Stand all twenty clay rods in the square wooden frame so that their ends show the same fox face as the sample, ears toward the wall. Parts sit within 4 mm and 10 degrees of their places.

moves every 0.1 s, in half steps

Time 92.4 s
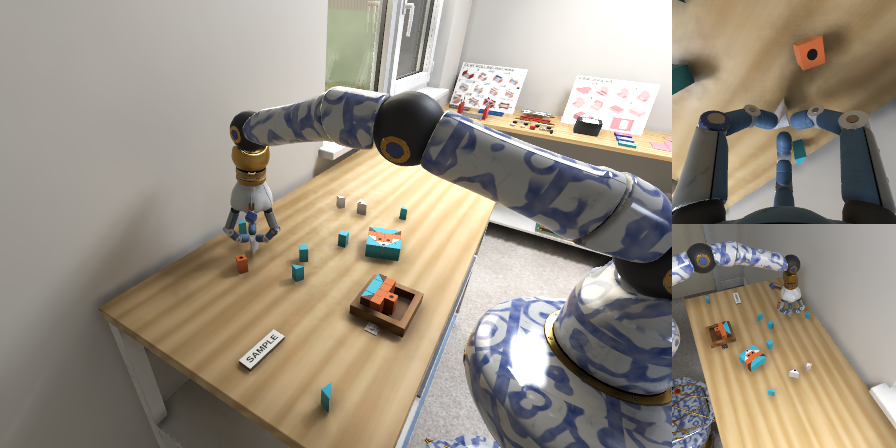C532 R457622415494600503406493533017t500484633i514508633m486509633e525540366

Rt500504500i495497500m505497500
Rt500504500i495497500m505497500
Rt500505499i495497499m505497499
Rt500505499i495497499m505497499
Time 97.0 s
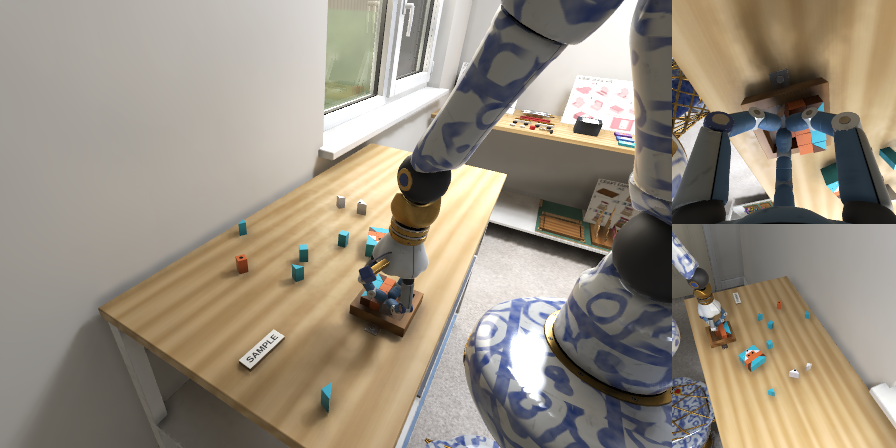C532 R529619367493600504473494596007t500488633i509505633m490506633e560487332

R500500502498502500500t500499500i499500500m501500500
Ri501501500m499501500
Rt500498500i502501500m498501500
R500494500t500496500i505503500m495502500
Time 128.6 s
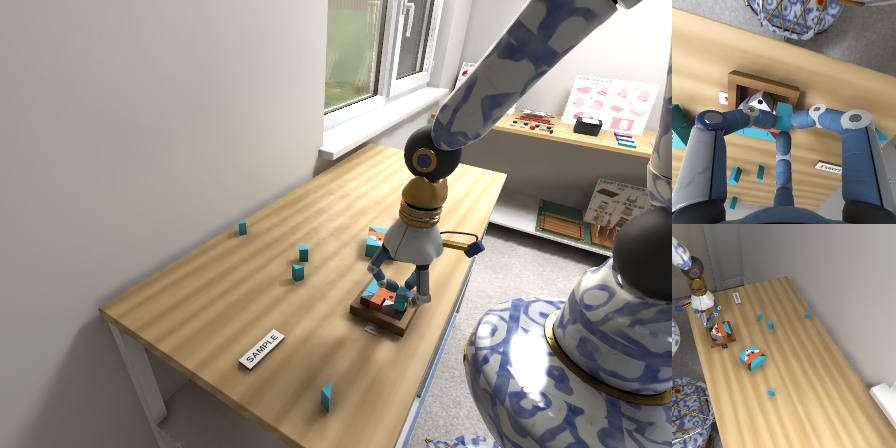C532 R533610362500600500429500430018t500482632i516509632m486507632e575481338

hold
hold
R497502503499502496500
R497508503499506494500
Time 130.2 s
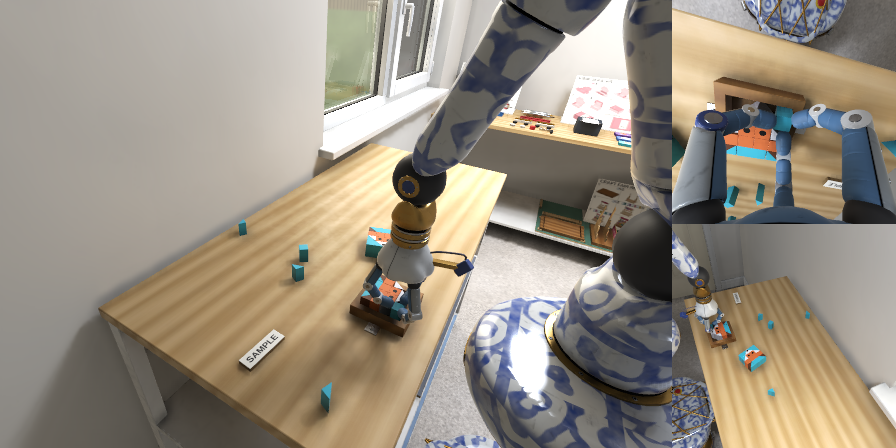C532 R533619363503600499427502432018t500482632i516509632m486507632e564485341

Rt500501500i498499499m502500499
R502500500t500501500i499500500m501500500
R502502500t500499500i501500500m499500500
Rt500498500i501501500m498501500
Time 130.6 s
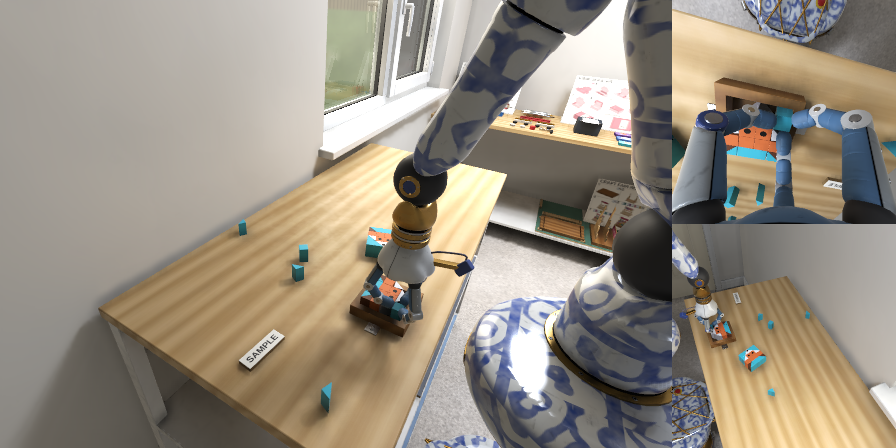C532 R533620363503600499427502432018t500482633i516509633m486508632e564485341

Rt500497500i502501500
R500494500t500498500i501501500m497502500
R498486502500498500500
R488476509500494500500m498502500
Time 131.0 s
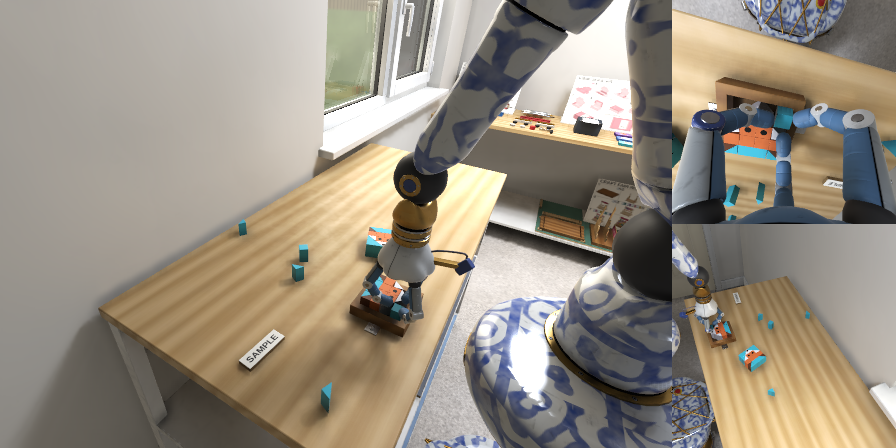C532 R533618363503600499427501431023t500480633i518510633m484509632e565485341

R471470517500490500500
R442468534500482502500
R417472550500472502500
R404484557500468502500
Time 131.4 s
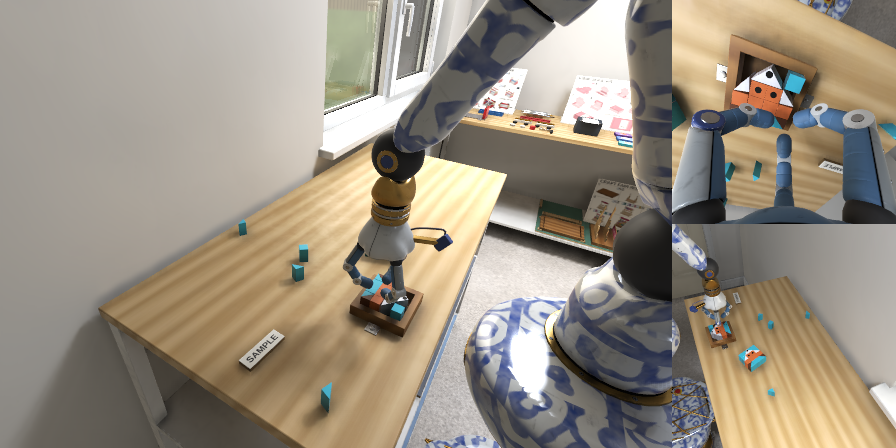C532 R522612369502600500437501422024t500479633i517510633m483510632e563486343

R403494559500468502500
R402500557500468502500
R403504559500466502500
R403520559501466504500e437558539
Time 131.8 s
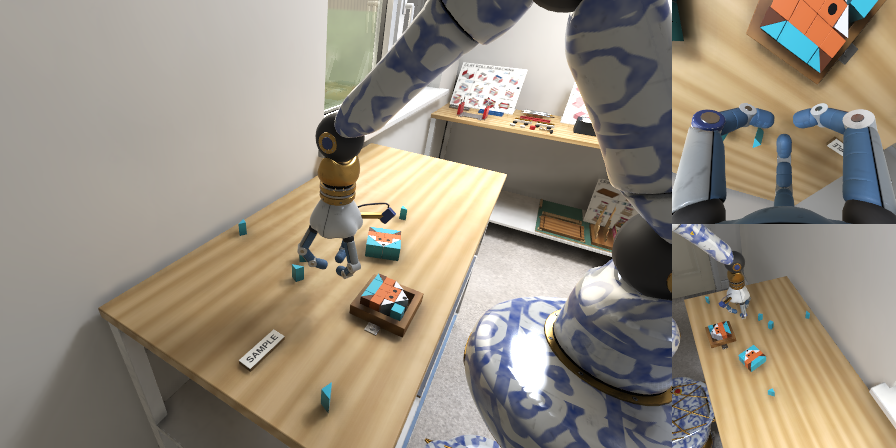C532 R501612381502600500457500410024t500479633i517510633m483510632e552494351

R408538556501470504500
R429540541501478504500
R455532527501486504500
R480518513501492504500
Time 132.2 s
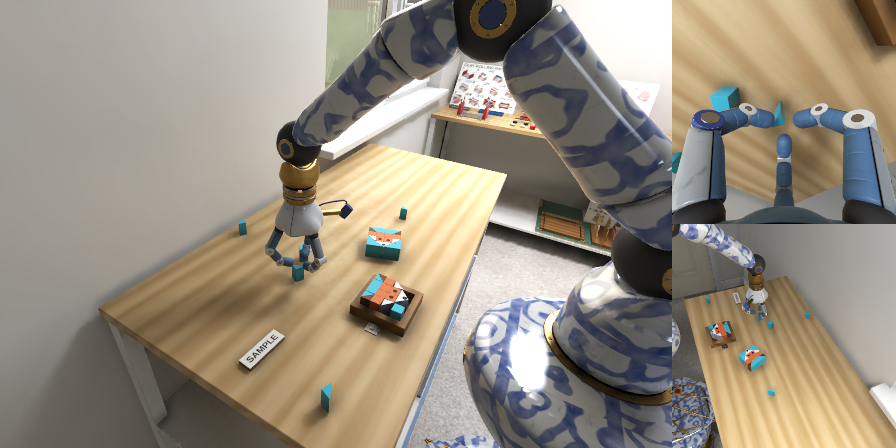C532 R486619390501600499473500404024t500479633i517510633m483510632e541506358

R495508503
R500500500
hold
R500500500500500500500t500503500i497499500m502499500
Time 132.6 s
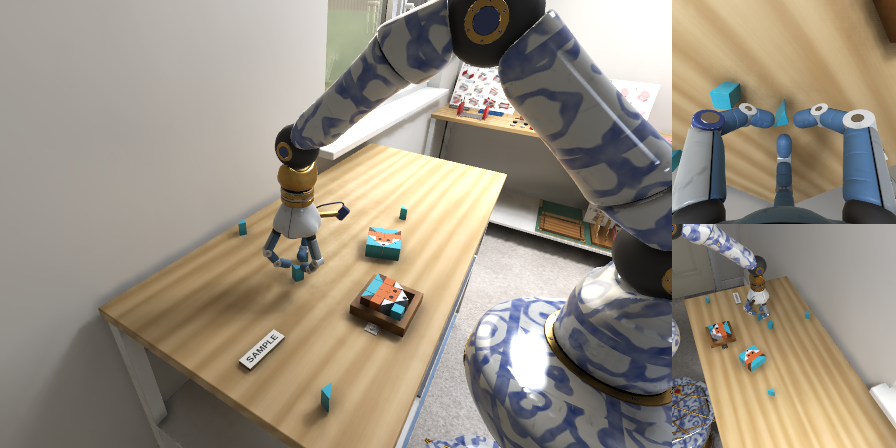C532 R485620391500600500475500403024t500479633i517510633m483510632e541507358

R498506500t500505500i496498500m504498500
R498510500500498500500t500505500i496498500
R500508500t500504500i496497500m504498500
Rt500504500i496497500m504497500
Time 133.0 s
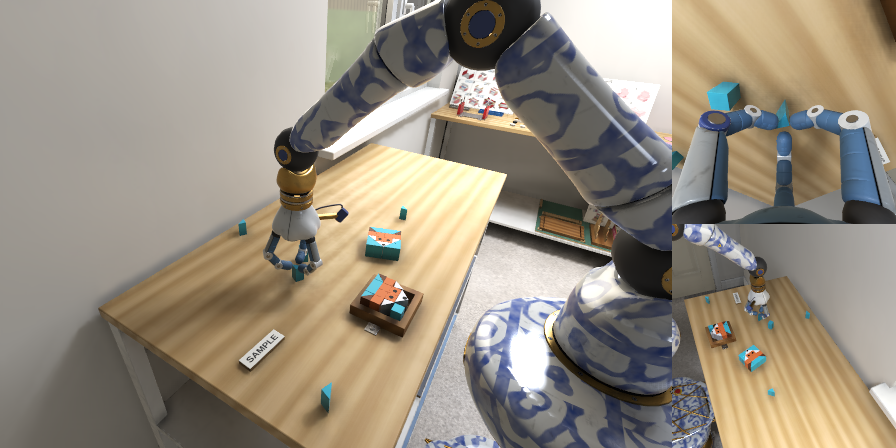C532 R485621391500600500475500403015t500485632i514508633m486508632e540508359

Rt500504500i496498500m504497500
R500500500t500504500i495498500m504497500
Rt500504500i495498500m504498500
Rt500504500i495497500m504498500
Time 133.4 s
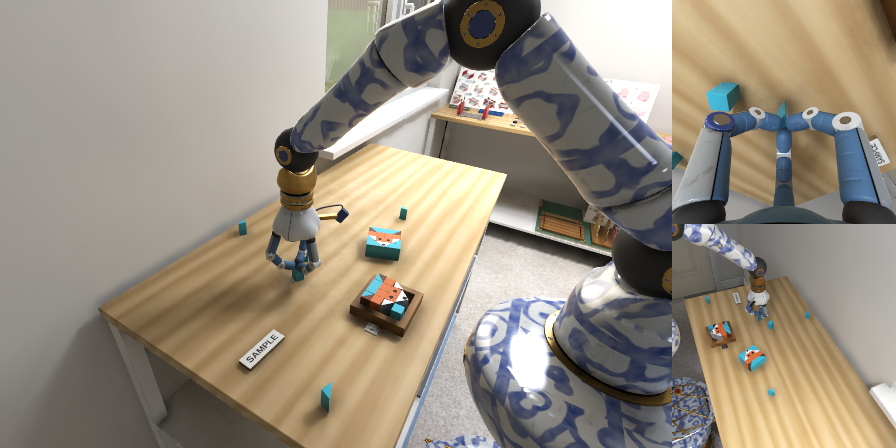C532 R485621391500600500475500403007t500489633i509506634m490506633e540508359

Rt500500499i499499498m501499499
hold
Rt500500498
R502498498500498500500
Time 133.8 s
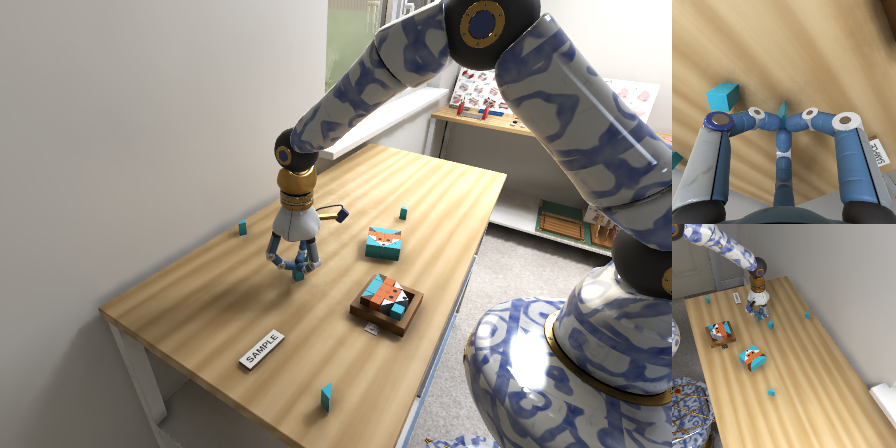C532 R485622391500600500476500403007t500488633i509506632m490506633e540508359

R514492491500494500500
R534482478500488500500
R566468456500478500500
R592456436500468500500
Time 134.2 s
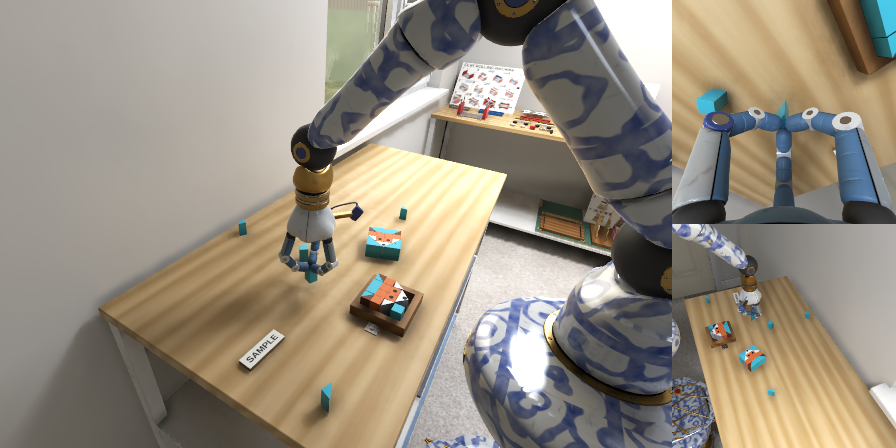C532 R495617384499600500487500401007t500488633i509506632m490506633e546501356

R607448429500464498500
R610446426500464498500
R610462426500464498500
R607482429500464498500
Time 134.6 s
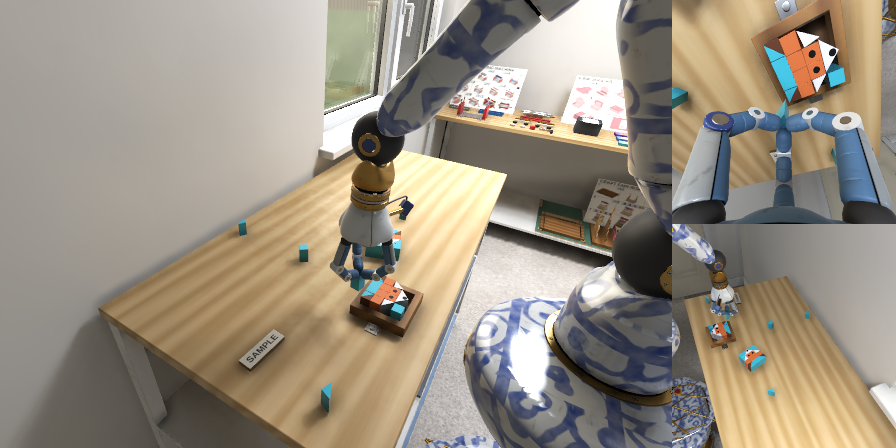C532 R518608369499600500513501401007t500488633i509506632m490506633e566486347

R580502447499472496500
R552512466499482496500
R523510483
R507504494498498498500
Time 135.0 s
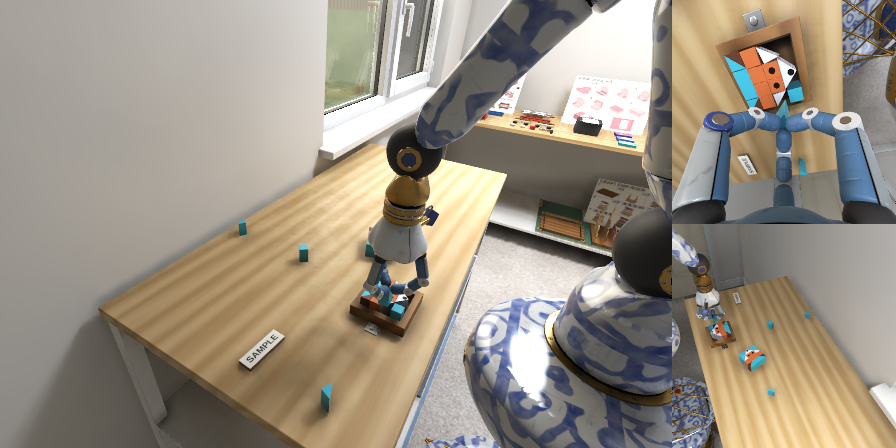C532 R527609363500600500524500403007t500488633i509506632m490506633e573482343

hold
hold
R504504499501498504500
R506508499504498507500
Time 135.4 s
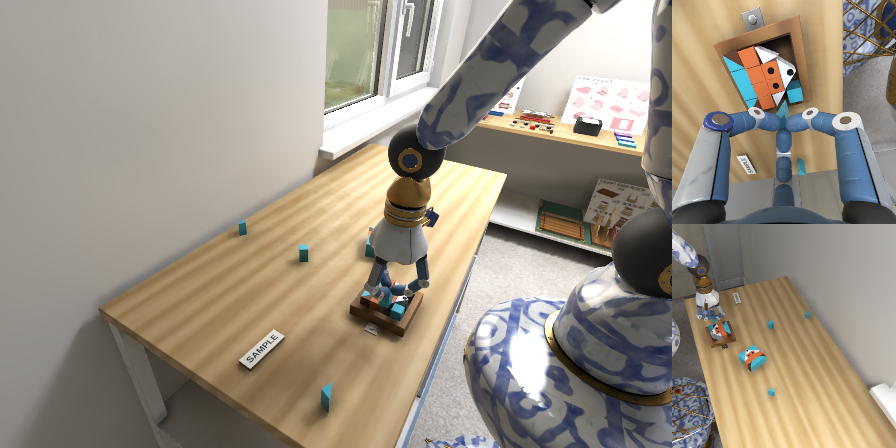C532 R528610363498600500525500403007t500488633i509506632m490506633e573482344

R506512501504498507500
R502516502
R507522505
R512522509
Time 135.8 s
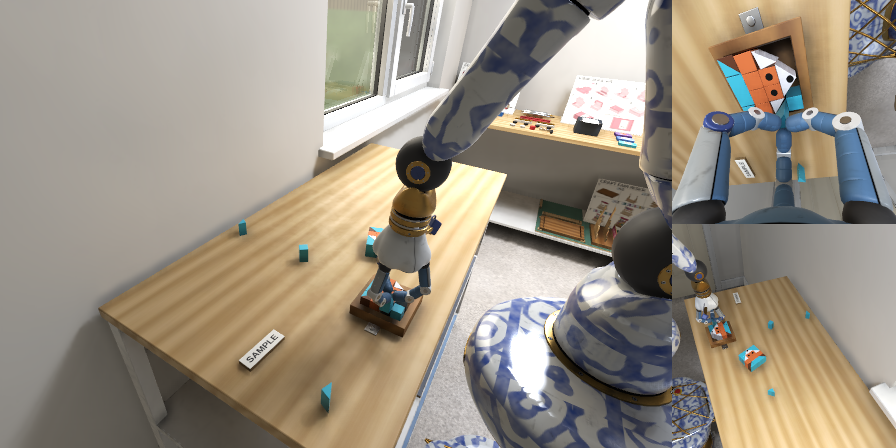C532 R529614363496600501526502403007t500488633i509506632m490506633e572483345

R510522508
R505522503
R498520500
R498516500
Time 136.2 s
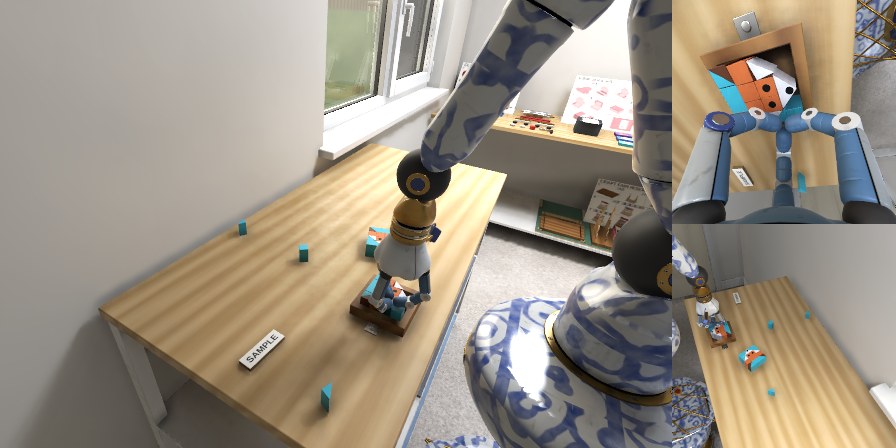C532 R530618364496600501526502403005t500489632i509505632m491505632e569484347

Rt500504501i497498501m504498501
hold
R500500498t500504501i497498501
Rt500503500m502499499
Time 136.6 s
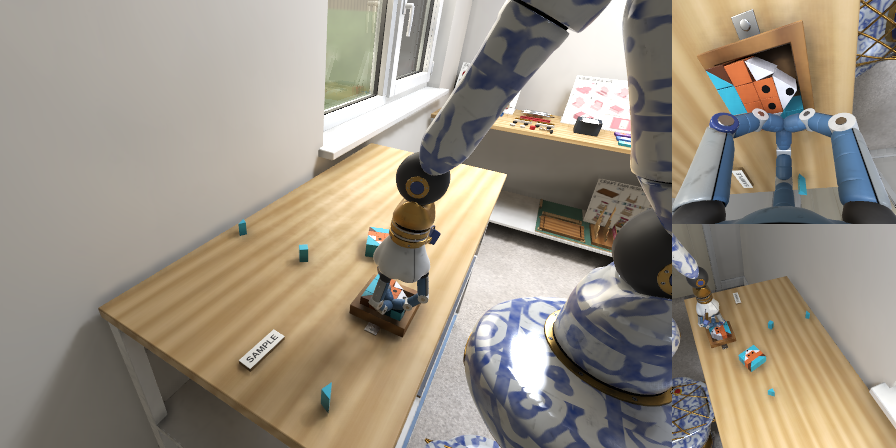C532 R529619364496600502526503403000t500492634i507504633m493504634e568485347

R500498500t500501499i498499499m502499498
R500494500t500497499i502501499m498501499
R500490500t500488499i510506499m491505499
R500486500t500484501i514508499m486508499
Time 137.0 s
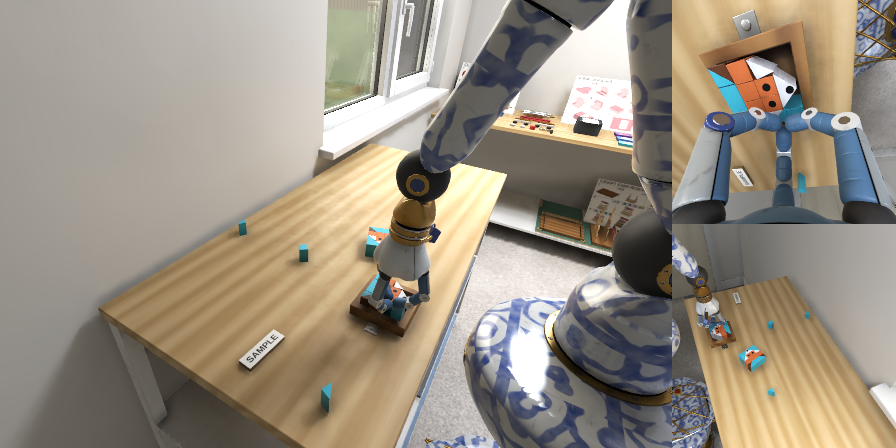C532 R529618364496600502526503403011t500485633i511506633m489506633e569484347

R498478502500502500500t500486500i513508500m487508500
R489472513500508500500e511494487
R474470529498516498500
R449478555498530498500
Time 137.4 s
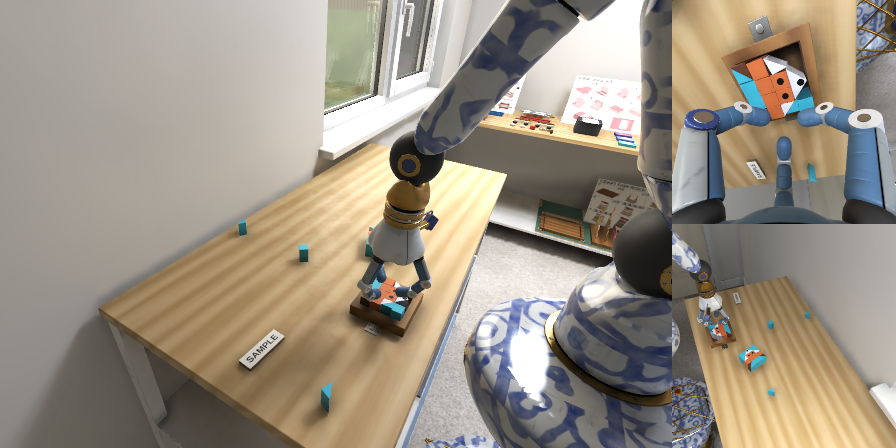C532 R526612368496600501517502402034t500475633i521513633m478513633e571483345

R428486580498544498500i501500500
R416494591498550498500
R414498591498552498500
R415504593498552498500
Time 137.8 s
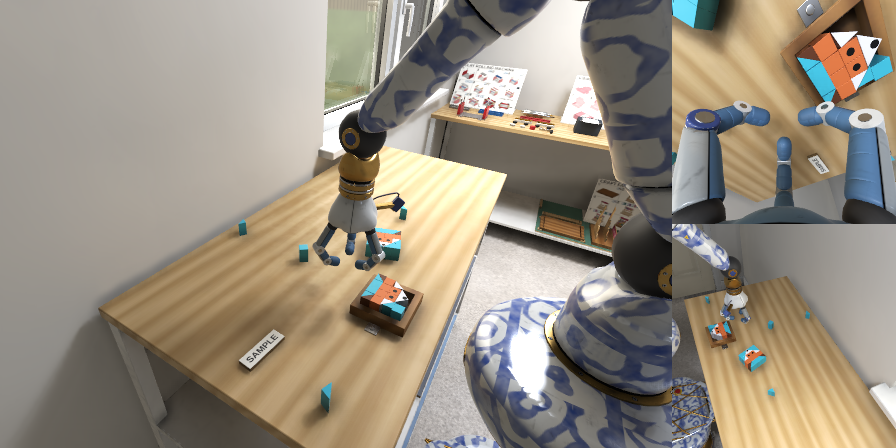C532 R508611386499600500481499402035t500474633i522513633m478513633e559490353

R415510593500552498500
R415524593500552498500e423574538
R419538586500550500500
R437542568500540500500
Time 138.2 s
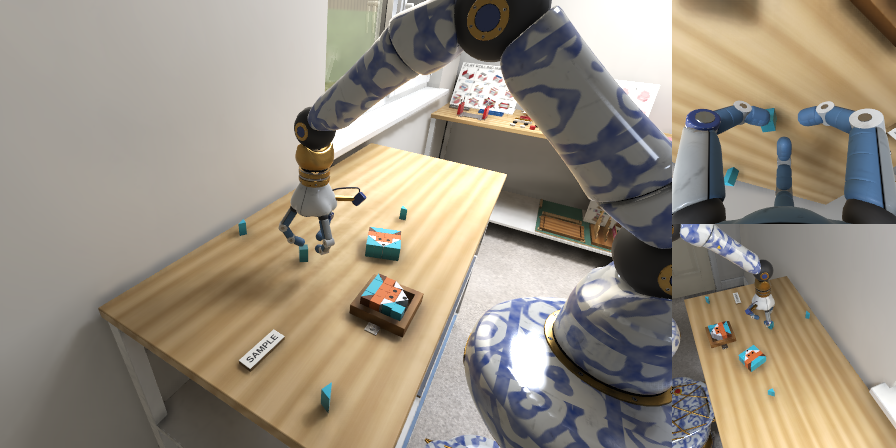C532 R491617405501600498448499415035t500474633i522513633m478513633e544506362

R461532544502524502500
R482518520502512502500
hold
R500500500
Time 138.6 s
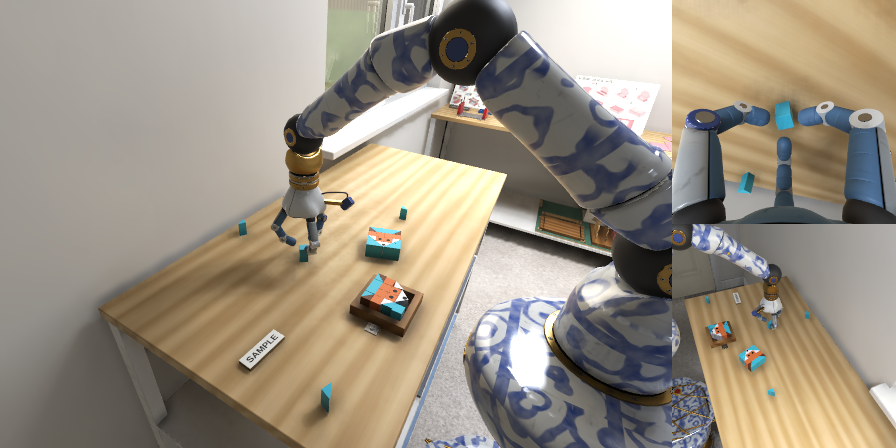C532 R487620409501600499441500419035t500474633i522513633m478513633e539513365

hold
R500500500t500503500i497499500m503498500
R498506500500498502500t500505500i495497500m505497500
R498508500501498504500t500505500
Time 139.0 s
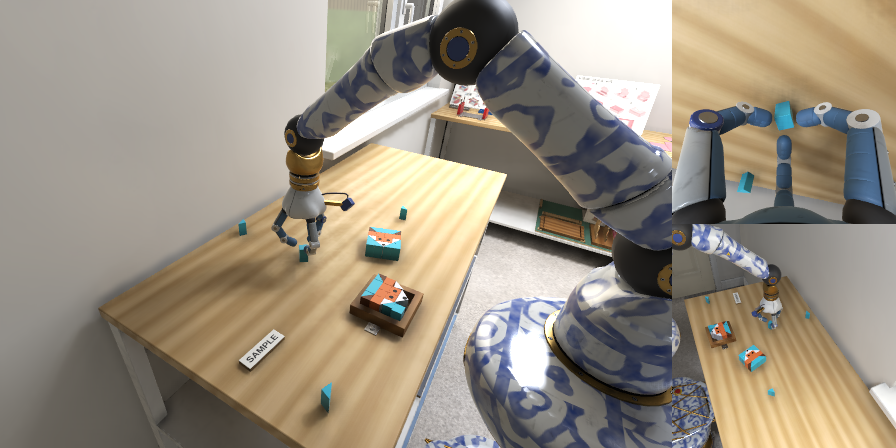C532 R487621409500600499442499419028t500478633i519511633m481511633e539513365

R500506500t500504500i496497500m505497500
Rt500503500i495497500m505497500
R500500500t500503500m505497500
Rt500504500i495498500m505497500
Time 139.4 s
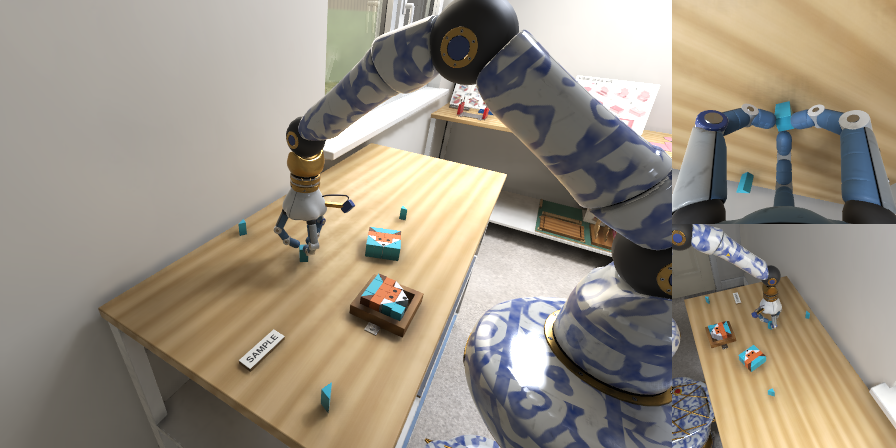C532 R487621409499600499442499419018t500481633i515508633m486508633e539513365

Rt500504500i495497500m505497500
Rt500501499i497498498m503498498
Rt500501498m503498497
hold
hold
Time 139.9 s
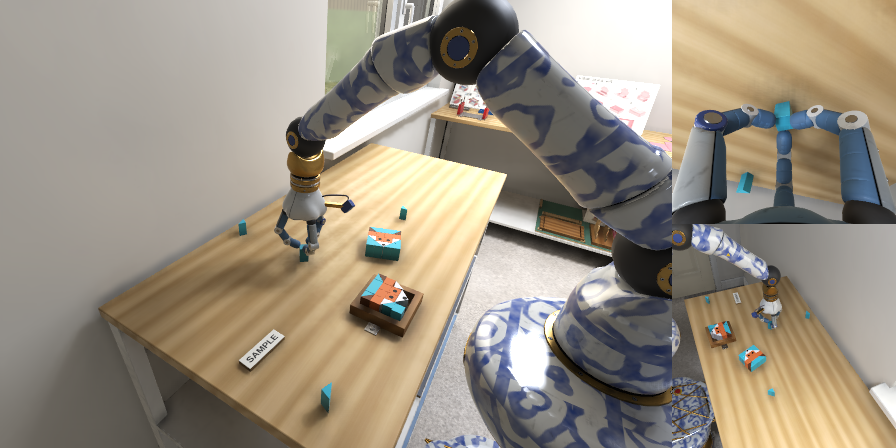C532 R487622409499600499442499419018t500481633i514508633m487508633e539513365

R502498500
R514492491500504500500
R534482480500512500500
R567468460500524500500
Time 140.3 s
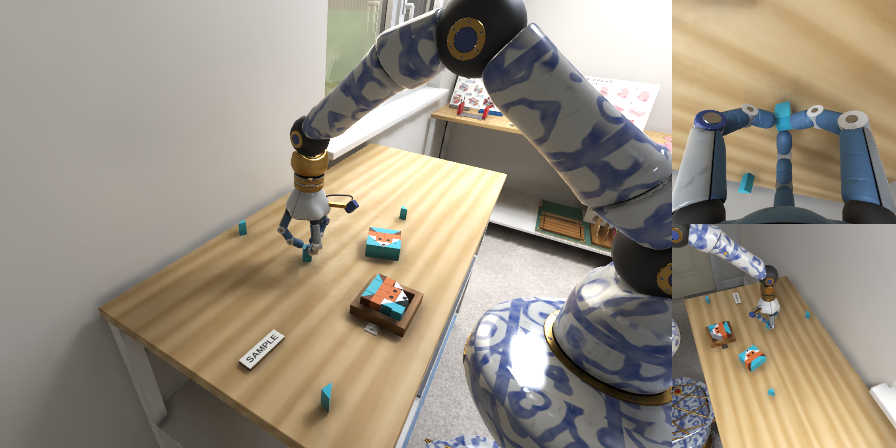C532 R490620407499600500439499421018t500481633i514508633m487508633e541509364

R596456443500536498500
R610448434500540498500
R612448434500540498500
R612458434500542498500
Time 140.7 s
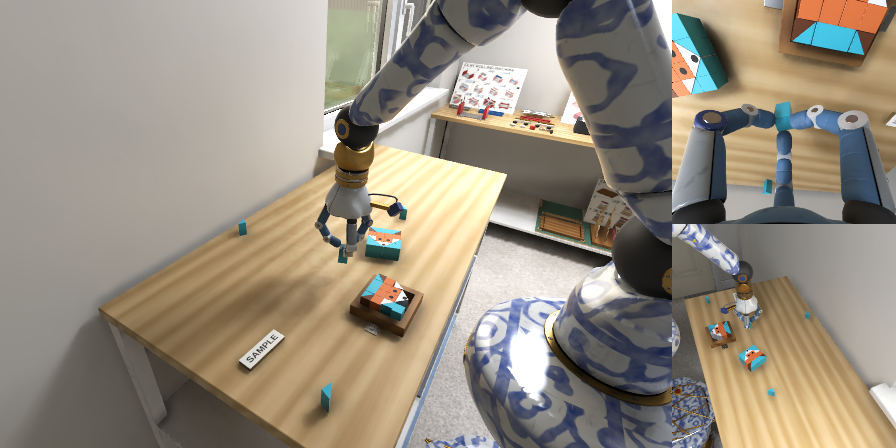C532 R512610394498600501420499440018t500481633i514508633m487508633e556492352

R612474434498542498500e575446444
R612492434497542497500e571458453
R606504435497540497500
R583512450499530496500
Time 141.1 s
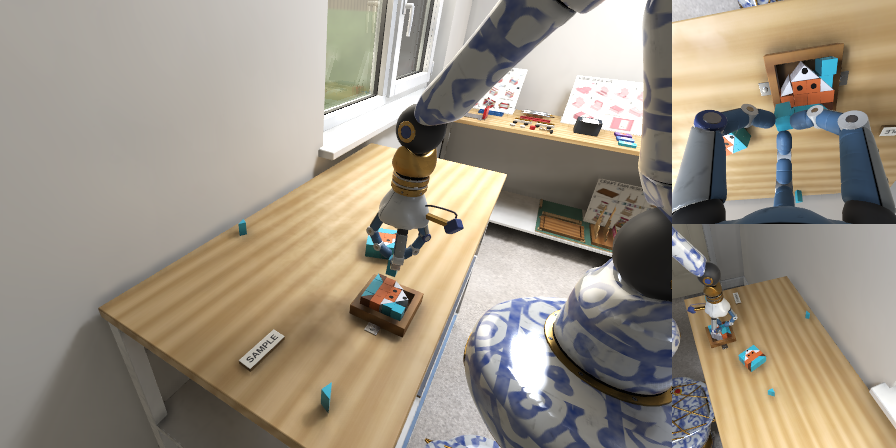C532 R535607381498600501406499467018t500481633i514508633m487508633e572482343

R553516470500518498500
R524512486500510498500i499498498m501498498
hold
hold
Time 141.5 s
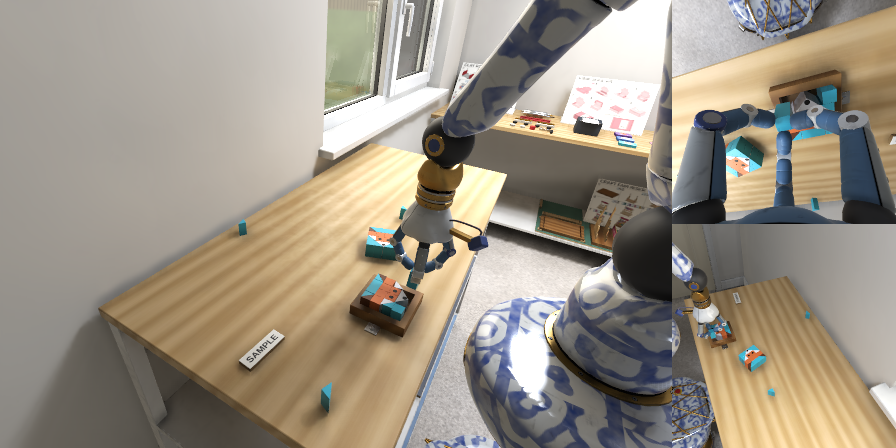C532 R542610376499600501403499475018t500481633i514508633m487508633e576481341

hold
R498504500498496492500
R496508499499494486500
R496514499
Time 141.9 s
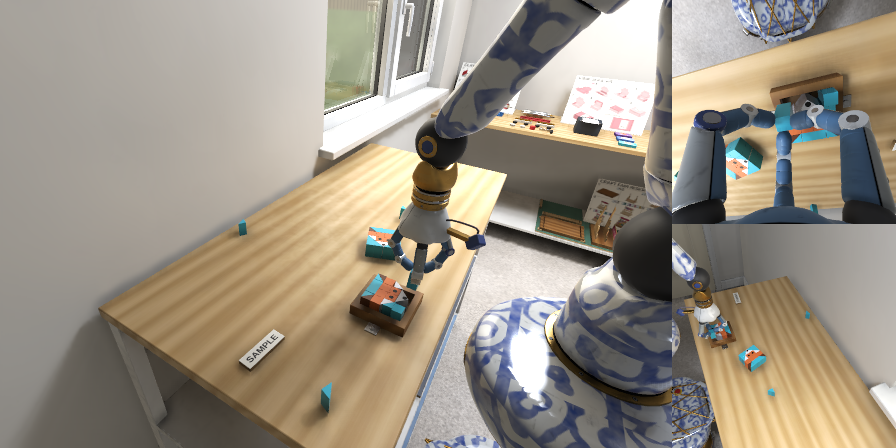C532 R542610376504600500404504473018t500481633i514508632m487508632e572482342

R498518498501500496500
R498520498
R491522498
R491524498
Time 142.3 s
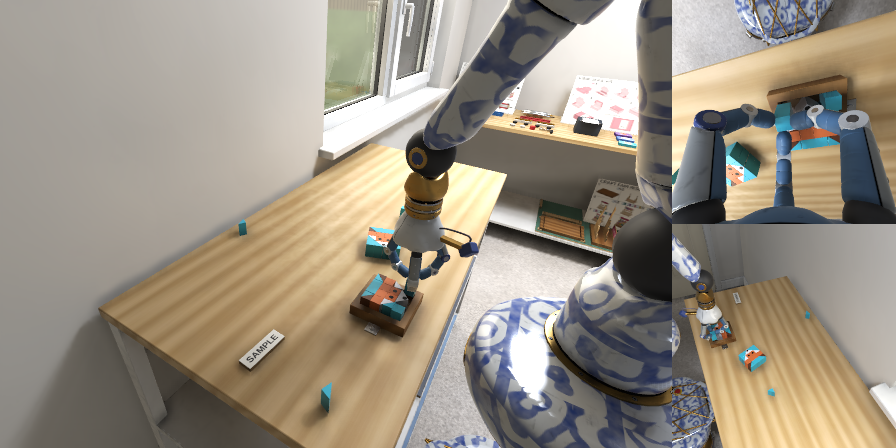C532 R541615376506600501404506473018t500481633i514508632m487508632e567484343

R498524498
R502522500
R502518502
R502510502
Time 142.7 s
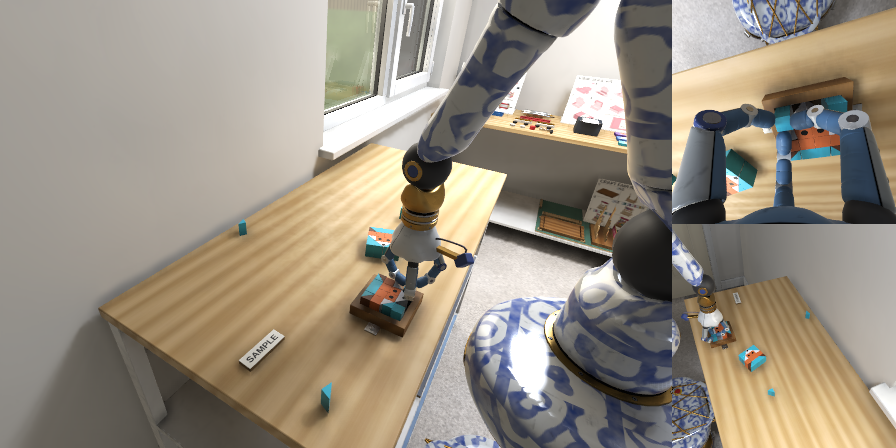C532 R540619376506600501404506473018t500481633i514508632m487508632e563486345

hold
hold
hold
R500502500500500502500t500501499i499499500m500499500
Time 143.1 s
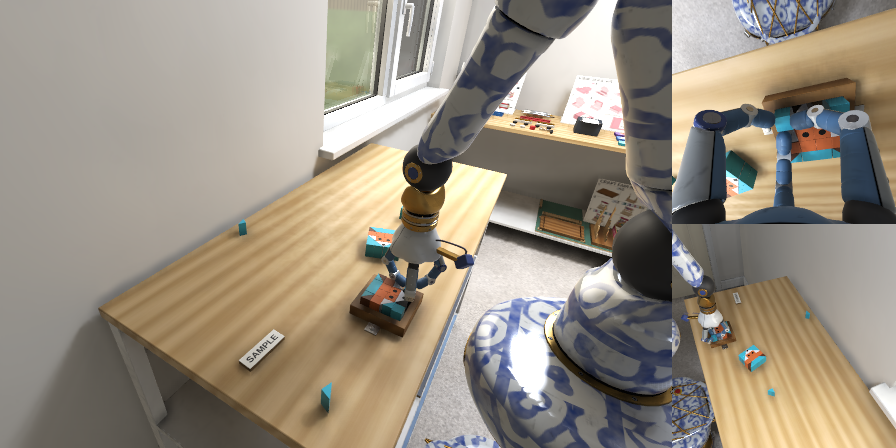C532 R541620376506600501404506473018t500481633i514508632m487508632e563486345

Rt500501500i499500500m501500500
Rt500499500i501501500m499501500
Rt500498500i502501500m498501500
R500492500t500497500
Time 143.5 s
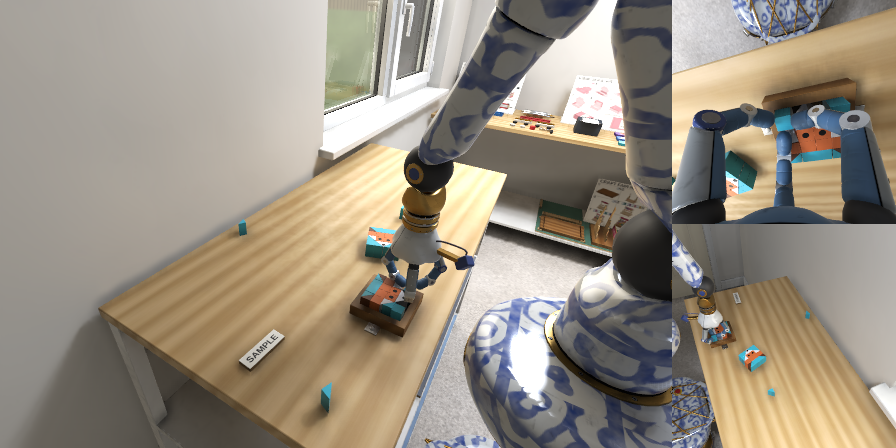C532 R541620376505600501404506473020t500479633i515509632m486508633e563486345

R497484497t500499500i503501500m497502500
R488476484500504500500t500501500i502501500
R476470468500506502500m498501500
R453464437500512502500
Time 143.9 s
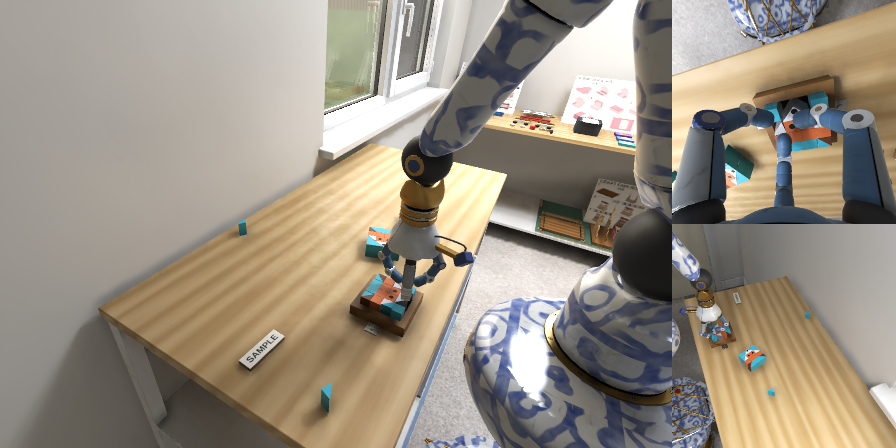C532 R537615372505600501403505477024t500480633i517509633m483510633e567484342

R432464409500520502500
R422476393498522502500t500500499
R420492391499522504500
R420504391499524504500e468514450
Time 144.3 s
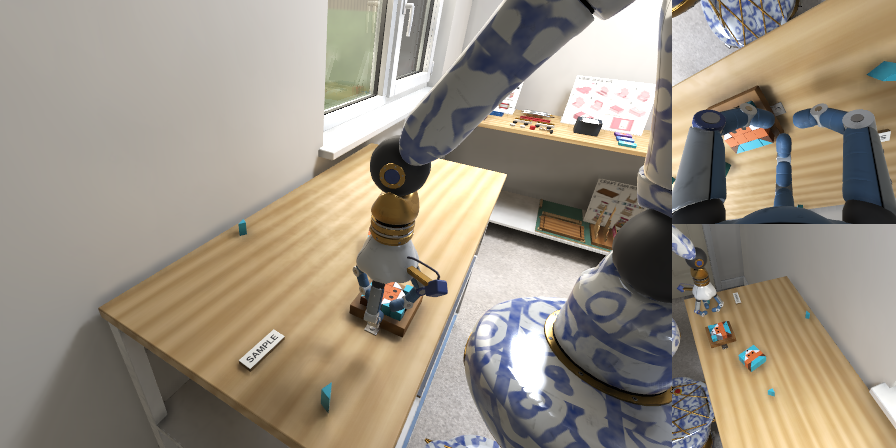C532 R521611350503600501400503492024t500480632i517510633m483510633e567483332

R420512391499524504500e459520446
R422526393497522505500e449530446
R426540398497520505500
R443540421497516503500
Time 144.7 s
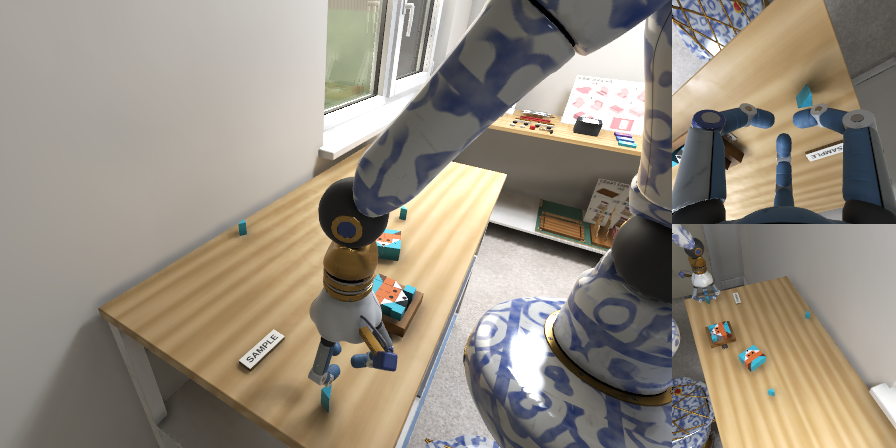C532 R505617328501600501400501508024t500480632i517510633m483510633e556489320

R464532449498512502500
R483518477
hold
hold
